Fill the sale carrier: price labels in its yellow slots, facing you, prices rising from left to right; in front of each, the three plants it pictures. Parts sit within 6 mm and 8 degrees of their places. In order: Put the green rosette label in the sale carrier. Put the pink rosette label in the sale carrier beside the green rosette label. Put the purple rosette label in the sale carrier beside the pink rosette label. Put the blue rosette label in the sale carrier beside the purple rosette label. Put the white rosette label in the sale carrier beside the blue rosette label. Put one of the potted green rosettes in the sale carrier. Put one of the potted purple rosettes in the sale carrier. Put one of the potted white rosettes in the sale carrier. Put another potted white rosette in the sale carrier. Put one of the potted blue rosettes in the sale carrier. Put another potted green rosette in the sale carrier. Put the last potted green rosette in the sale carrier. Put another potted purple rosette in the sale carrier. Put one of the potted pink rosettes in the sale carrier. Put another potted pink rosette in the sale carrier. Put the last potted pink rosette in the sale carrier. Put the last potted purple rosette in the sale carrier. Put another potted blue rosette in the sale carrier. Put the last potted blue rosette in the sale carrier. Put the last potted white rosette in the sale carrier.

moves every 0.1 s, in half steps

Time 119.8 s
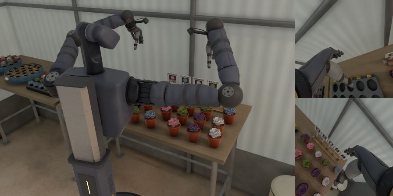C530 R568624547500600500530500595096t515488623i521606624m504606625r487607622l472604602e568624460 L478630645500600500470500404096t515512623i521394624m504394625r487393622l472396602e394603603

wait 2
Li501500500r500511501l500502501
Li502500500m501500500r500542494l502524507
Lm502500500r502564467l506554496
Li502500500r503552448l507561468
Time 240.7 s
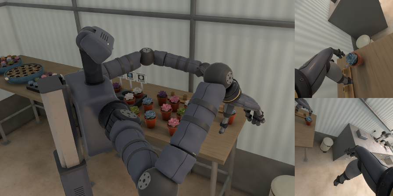C530 R561624416500600500590500544096t515488623i521606624m504606625r487607622l472604602e498624357 L593687557504596526402499521083t515502624i524404626m507404625r490460566l479461560e493626574

L554530484
L524528496
L506518505
hold
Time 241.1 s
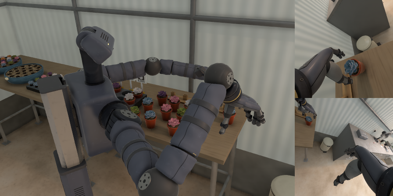C530 R561624416500600500590500544096t515488623i521606624m504606625r487607622l472604602e498624357 L601693554504596527402499521083t515502624i524404626m507404625r490460566l479461560e498634564

hold
hold
L500512500
L500526500e497524501
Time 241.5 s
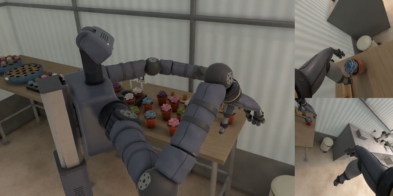C530 R561624416500600500590500544096t515488623i521606624m504606625r487607622l472604602e498624357 L601694555505596527402499521083t515502624i524404626m507404625r490460566l479461560e498634564

Re502502501 L499542502499500497500e498542504
L501552503t500496500i500503500m500504500e498550499
L500544500t500495500i500504500m500505500e499538493
L498532499t500495500m500505500e498526495
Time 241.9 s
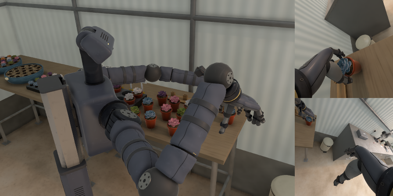C530 R561624416500600500590500544096t515488623i521606624m504606625r487607622l472604602e498624357 L601704555506596526402500521077t515499624i524406626m507407625r490460566l479461560e498643563

L500514500t500495500i500504500m500505500e499516497
Lt500495500i500504500m500505500e498510499
Lm500505500
L499500502t500496500i500504500m500505500
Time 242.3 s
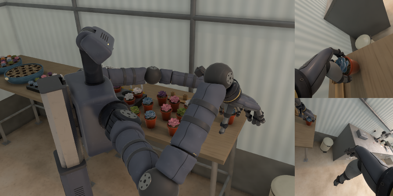C530 R561624416500600500590500544096t515488623i521606624m504606625r487607622l472604602e498624357 L601706555506596527402500521068t515495624i524411626m506412625r490460566l479461560e497646563

Lt500501500i500504500m499500500
L500500500i500504500
Li500504500
Li500504500m501500500
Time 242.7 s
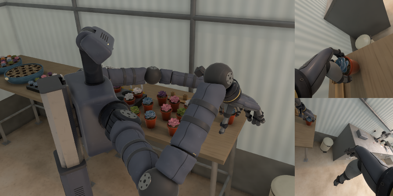C530 R561624416500600500590500544096t515488623i521606624m504606625r487607622l472604602e498624357 L601706555506596527402500521067t515495624i524415626m506412625r490460566l479461560e497646563

Lt500499500i500499500
Lt500494500i499501500m500503500r500500499l500500499
L500498500t500489500i499504500m500505500r500500497l500500497
L500484500t501486500i499506500m500507499
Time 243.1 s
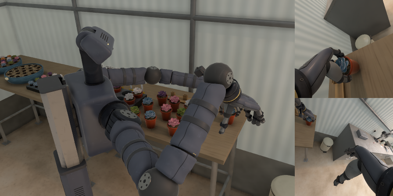C530 R561624416500600500590500544096t515488623i521606624m504606625r487607622l472604602e498624357 L601706555506596527402500521064t515493624i524416626m506413625r490460565l479461558e497646563

L500464500r500500497l501500497
L500434500t500487500i500508500m500508499r500500497l501499497
L495412502i500508499m500507499r500500497
L481400506r500500497l500500498
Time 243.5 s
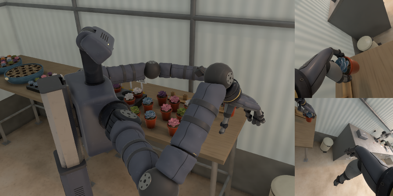C530 R561624416500600500590500544096t515488623i521606624m504606625r487607622l472604602e498624357 L600690555506596527402501521063t515493625i524417625m506414625r490460561l479460555e497639566

L462404515t500486499i499506499r500500497l500500498e473444560
L437426525500498500500e456448581
L414454534500494500500r500499497l500499498e442462592
L402480541499494502500e430478593
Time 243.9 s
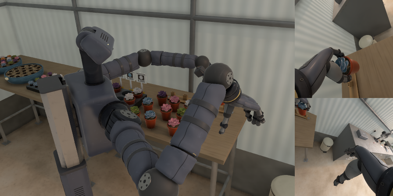C530 R561624416500600500590500544096t515488623i521606624m504606625r487607622l472604602e498624357 L585676561506596527402501518062t515493624i524416625m506414625r491460558l479460552e487629583

L398494544499494502500e425484586
L398500544499494502500i500507500r499499499l500499499
L398500544499494502500
L400502545499494502500
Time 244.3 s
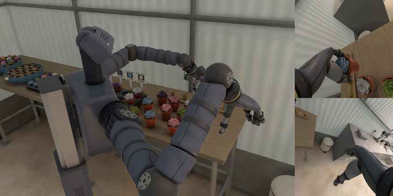C530 R561624416500600500590500544096t515488623i521606624m504606625r487607622l472604602e498624357 L563675571505596527401501514062t515493624i524416625m506414625r490459557l478459551e470627601

L401502547499492502500r500498499
L400502549499492502500
L403500548501492503500e406500543
L402500550501492503500e406496534
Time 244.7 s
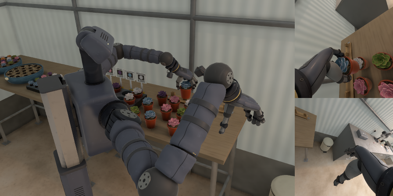C530 R561624416500600500590500544096t515488623i521606624m504606625r487607622l472604602e498624357 L541675582503596528400501508062t515493624i524416625m506414625r490457556l478459551e450627612

L402502550499492502500e399500529
L404502551499494502500
L405502554499494502500
L405500554499492502500
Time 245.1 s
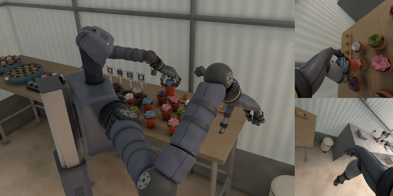C530 R561624416500600500590500544096t515488623i521606624m504606625r487607622l472604602e497623357 L520676593501596527400501503062t515493624i524416625m506414625r490457556l478459551e426629617

L405500554499492502500
L407498555502492501500
L408498555502492501500
L408500557499492502500
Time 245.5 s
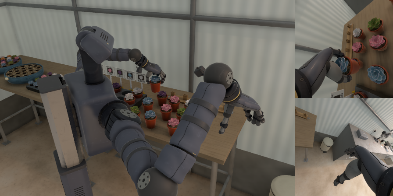C530 R561624416500600500590500544096t515488623i521606624m504606625r487607622l472604602e497623357 L499676606500596528400501496062t515493624i524416625m506414625r490457556l478459551e401632615

L409500558499494502500
L409500558500494500500
L408500560500492500500e410518452
L410498561501494503500e420522450
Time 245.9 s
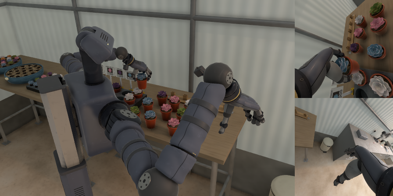C530 R561624416500600500590500544096t515488623i521606624m504606625r487607622l472604602e498624357 L478676619498596528400500491062t515493624i524416625m506414625r490457556l478459551e378635606

L412498562501494503500e429522450
L414502563500494500500e434518448
L414508563500494500500e444512450
L426526555e458512457
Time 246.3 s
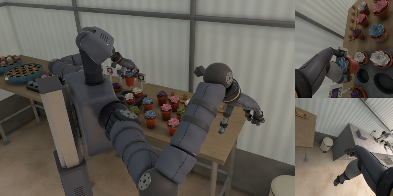C530 R561624416500600500590500544096t515488623i521606624m504606625r487607622l472604602e498624357 L459677633497596528401500487062t515493624i524417625m506414625r490457556l478459551e363639594

Re498498499 L443546543499498502500
L468548524
L488538510
L499518502502498501500
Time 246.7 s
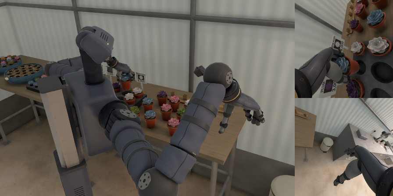C530 R561624416500600500590500544096t515488623i521606624m504606625r487607622l472604602e498624357 L453687638496596527401500486062t515493624i524416625m506414625r490457556l478459551e359642590

hold
hold
hold
L501508498
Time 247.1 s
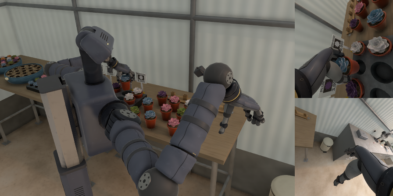C530 R561624416500600500590500544096t515488623i521606624m504606625r487607622l472604602e498624357 L453687638496596528401500486062t515493624i524416625m506414625r490457556l478459551e359641589

L502522496
L499542497
L499556497
L501558498
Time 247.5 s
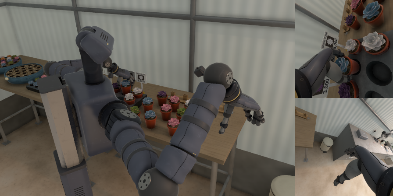C530 R561624416500600500590500544096t515488623i521606624m504606625r487607622l472604602e498624357 L453697637496596528401500486062t515493624i524416625m506414625r490457556l478459551e359641590

L500552500
L500538500
L500522500t500490500i499505500m500505500
Lt500497500i500502500m500502500
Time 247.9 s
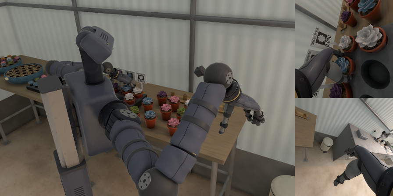C530 R561624416500600500590500544096t515488623i521606624m504606625r487607622l472604602e498624357 L453705637496596528401500486063t515493624i524416625m506414625r490457556l478459551e360640591

Lt500501500i500499500m500499500
Lt500502500i500498500m500498500
Lt500503500i500496500m500497500
Lt500504500i500496500m500496500
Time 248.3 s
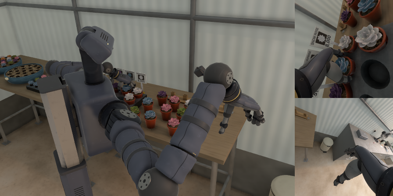C530 R561624416500600500590500544096t515488623i521606624m504606625r487607622l472604602e498624357 L453705637496596528401500486069t515496624i524413625m507411625r490457556l478459551e360640591

Lt500508500i500490500m500492500r500502504l500500503
Lt500506500r500501503l500501503
Lr500502507l501502506
L500498500l500502504
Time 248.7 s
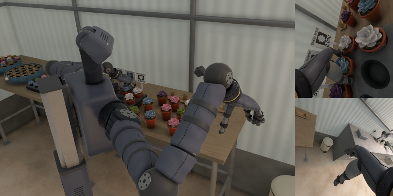C530 R561624416500600500590500544096t515488623i521606624m504606625r487607622l472604602e498624357 L453705637496596528401500486083t515503624i524404625m507404625r490459561l479460556e360640591

L500486500r500500504l500500503
L500470500r500500502l500500502
L502442496r500500502e495506493
L509422491e497506496
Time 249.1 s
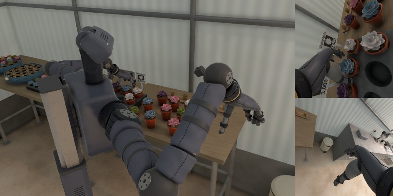C530 R561624416500600500590500544096t515488623i521606624m504606625r487607622l472604602e498624357 L453695637496596528401500486084t515503624i524404625m507404625r490459565l478461558e359640590

L534430476500502500500r500500502l500500501e514502513
Re498500499 L560450458
L577474447500502500500
L584492441500504500500
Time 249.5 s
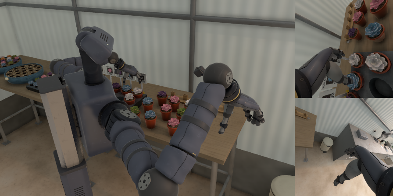C530 R561624416500600500590500544096t515488623i521606624m504606625r487607622l472604602e498624357 L467686627496596528401500487084t515503624i524404625m507404625r490459566l478461559e365640596

L587498440
L585500439498504499500
L584500441
L585500439500504500500
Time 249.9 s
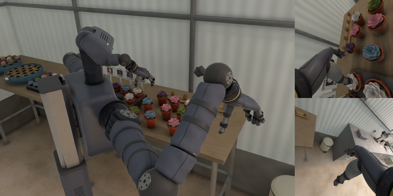C530 R561624416500600500590500544096t515488623i521606624m504606625r487607622l472604602e498624357 L486686613497596527400500490084t515503624i524404625m507404625r490459566l478461559e381636608

L585500439500504500500
L585500439501504498500
L584500441501504498500
L583500440500504500500e610482520
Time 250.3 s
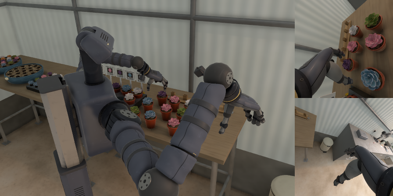C530 R561624416500600500590500544096t515488623i521606624m504606625r487607622l472604602e498624357 L505686600498596528400500493084t515503624i524404625m507404625r490459566l478461559e405633616

L584500438500504500500e612478512
L584498441500504500500
L585498439498504499500
L585500439498506499500
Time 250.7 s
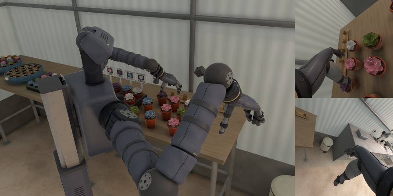C530 R561624416500600500590500544096t515488623i521606624m504606625r487607622l472604602e498624357 L524686586498596527400499496084t515503624i524404625m507404625r490459566l478461559e430629617

L583500440
L583500440501504498500e603492470
L583500440501504498500e597492465
L584498441501504498500e594496459
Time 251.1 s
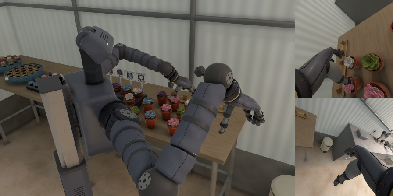C530 R561624416500600500590500544096t515488623i521606624m504606625r487607622l472604602e498624357 L543686573499596528400499499084t515503624i524404625m507404625r490459566l478461559e453628611

L585500439500504500500e590498453
L584500438498504499500
L583500440499504497500
L582498442501504498500
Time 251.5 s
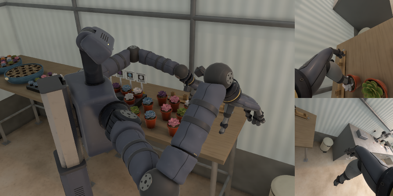C530 R561624416500600500590500544096t515488623i521606624m504606625r487607622l472604602e498624357 L562686559500596527400500502084t515503624i524404625m507404625r490459566l478461559e472628599

L578498445
L572500448501502498500e559502438
L552502463
L530502479
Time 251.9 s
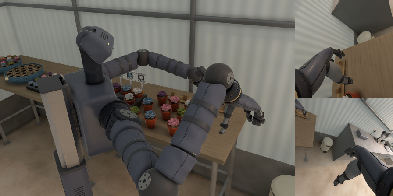C530 R561624415500600500590500544096t515488623i521606624m504606625r487607622l472604602e498624357 L576686549500596528400499503084t515503624i524404625m507404625r490459566l478461559e486629586

L512502493
hold
hold
hold
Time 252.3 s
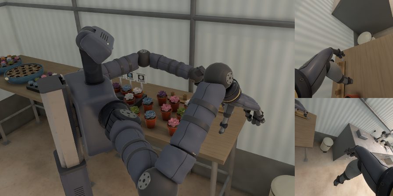C530 R561624416500600500590500544096t515488623i521606624m504606625r487607622l472604602e498624357 L577686549501596528400500504084t515503624i524404625m507404625r490459566l478461559e487630584

L500500500 B499500501
B491500508
B476500520
L493496501 B461499533
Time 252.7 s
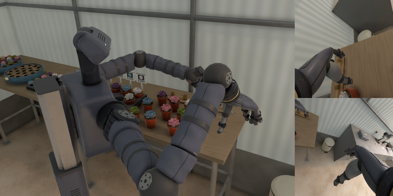C530 R559625418499600500588501548096t515488623i521606624m504606625r487607622l472604602e496624356 L569687552499596528400499500084t515503624i524404625m507404625r490459566l478461559e480630583

R486494497 B452498542
R489494499 B451498543
B456498536
L506504501 B468499526
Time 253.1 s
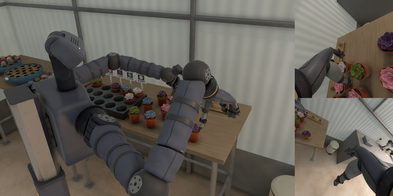C530 R545624424500600500581500558096t515488623i521606624m504606625r487607622l472604602e494624356 L538686558497596528401501487084t515503624i524404625m507404625r490459566l478461559e448630579

B484500512
R506504501 L507504499
hold
hold
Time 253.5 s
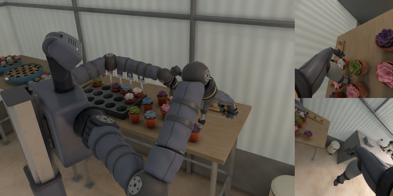C530 R545625424500600500581500559096t515488623i521606624m504606625r487607622l472604602e492624355 L537687558496596528401500486084t515503624i524404625m507404625r490459566l478461559e442630577

hold
hold
hold
hold
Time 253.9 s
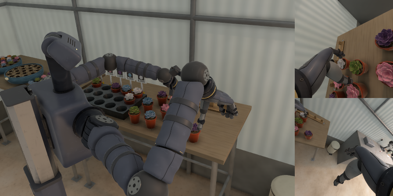C530 R544624424500600500581500559096t515488623i521606624m504606625r487607622l472604602e492624355 L537686558496596528401500486084t515503624i524404625m507404625r490459566l478461559e442630577

L502514501
L498526499
L498530499
L499528502
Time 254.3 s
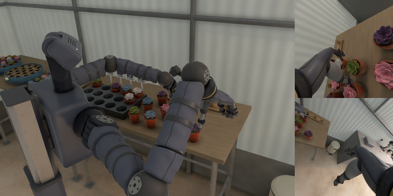C530 R544624424500600500581500559096t515488623i521606624m504606625r487607622l472604602e492624355 L537692558496596528401500486084t515503624i524404625m507404625r490459566l478461559e442632577

L500518500
hold
hold
hold
L499512502
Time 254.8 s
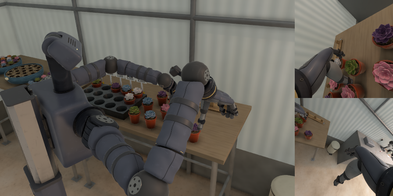C530 R544624424500600500581500559096t515488623i521606624m504606625r487607622l472604602e492624355 L537693558496596528401500486084t515503624i524404625m507404625r490459566l478461559e442634577

L499526502
L500544500
L498552499t500496500i499504500m500504500
L498544499t500495500i499505500m500505500e504518495
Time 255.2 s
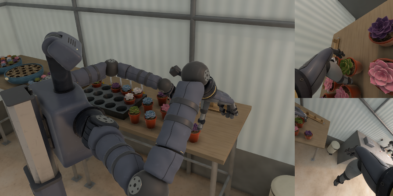C530 R544624424500600500581500559096t515488623i521606624m504606625r487607622l472604602e492624355 L536702558496596528401500486082t515502624i524405625m507405625r490459566l478461559e443639576

L500528500t500495500i500505500m500505500
L500512500t500495500i500505500m500505500
L500504500t500495500i500505500m500505500
Lt500495500i500505500m500505500
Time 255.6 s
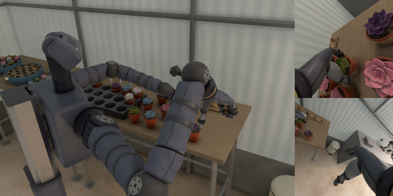C530 R544624424500600500581500559096t515488623i521606624m504606625r487607622l472604602e492624355 L537706558496596528401500486069t515496624i524412625m506411625r490459566l478461559e443640576

L500502500t500495500i500505500m500505500
Lt500499500i500501500m500501500
Lt500495500i500502500m500502499r500500499l501500500
Lt501490500i500504500m500504499r500500497l501500498
Lt501486500i500506500m500506499
Lr500500497l501500497
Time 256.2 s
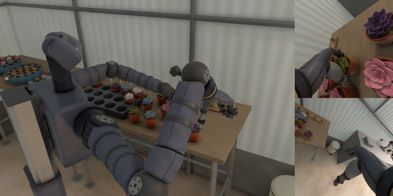C530 R544624424500600500581500559096t515488623i521606624m504606625r487607622l472604602e492624355 L537706558496596528401500486063t515492624i524415625m506413625r490459564l479460557e443640576

Lt500487499i499508500m500508499r500500497
L498498499m500509499l500500498
L500486500r500500497l500500498
L501466503r500500497l500500498
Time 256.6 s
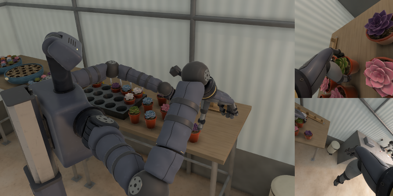C530 R545624424500600500581500559096t515488623i521606624m504606625r487607622l472604602e492624355 L537704558496596528401500486062t515492624i524416625m506415625r490459561l479460555e443640576

L499436502
L497412501t501486500i499506500r500499497l500499498
L485400508e484444514
L468404520e471442524
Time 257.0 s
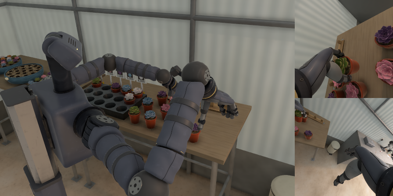C530 R545624424500600500581500559096t515488623i521606624m504606625r487607622l472604602e492624355 L534685559496596528401500486062t516492625i524416625m506415625r491459557l479459553e441631578

L446426534t500486499m500507499r499499498l500499498e448458539
L425450548e426474551
L413474555e414486554
L409492558e409494549
